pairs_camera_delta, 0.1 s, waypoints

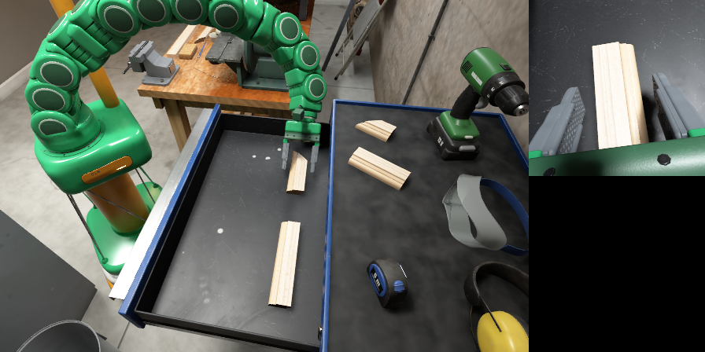R 96 -26 825, -11 99 5, -99 -11 11, 68. Camera 651, -2 -65 -76

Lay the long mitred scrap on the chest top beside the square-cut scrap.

position x=+0 y=+10 z=+9 rotation rx=-0.4 ry=+0.1 rz=+0.2
